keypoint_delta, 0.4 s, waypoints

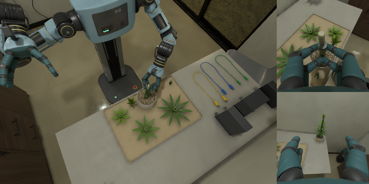R -336 403 235, 36 34 -87, -88 -19 -44, 112, tips 19 -66 131, 19 66 131, -19 66 131, -19 -66 131. L 68 726 360, -33 72 -61, -88 0 48, 17, tips 19 15 130, 19 -18 131, -19 -5 126, -19 5 126. Base. Camera 908, 1 91 42, 100 -1 0

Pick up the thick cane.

R500500500 L500509500513499492487500507t500474486i500542472m500527480r500473480 B500500500
